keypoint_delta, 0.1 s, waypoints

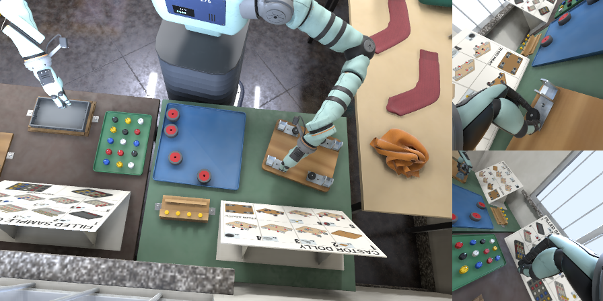R -419 846 430, 6 98 -16, 37 -17 -91, 0, tips 12 34 104, 18 42 105, 4 41 105. L 268 1027 304, 0 100 1, 63 -1 78, 11, tips 13 -23 104, 13 -57 105, 5 -36 57. Base. Camera 1065, 6 94 32, 100 -6 0

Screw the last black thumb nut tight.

R500500499501500501500500501t500504499i500497499m500499500 L500500500498501484502501514t501495499i500505499m500500499 B500500500
